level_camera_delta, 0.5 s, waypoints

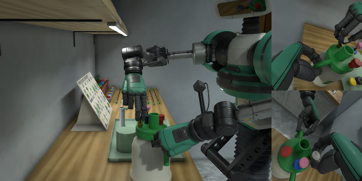R 14 241 773, 1 100 0, 7 0 -100, 21, tips 15 29 124, 24 65 125, 6 65 124, -10 43 56, -22 42 51. L 91 295 692, -8 58 81, 96 -17 21, 10, tips 15 -35 124, 24 -60 125, 8 -60 125, -10 -42 56, -22 -41 51. Base. Camera 474, 0 20 98, 100 -1 0

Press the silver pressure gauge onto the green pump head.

R500502498500500500485t503528489i498485495m500488495r500500500l501499501 L500499499500500501490t504468485i497516493m498516492r500499499l501500501 B500500500
